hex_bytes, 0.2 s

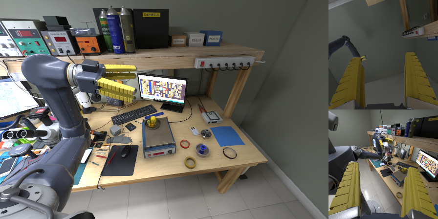R 327 100 143, -92 13 36, 38 14 92, 110. L -95 159 365, 96 22 19, -15 -20 97, 102. Camera 740, 0 59 80, 100 0 0

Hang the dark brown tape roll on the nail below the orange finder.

8008008008008008000028848F8A1B7FB86E7BC12E
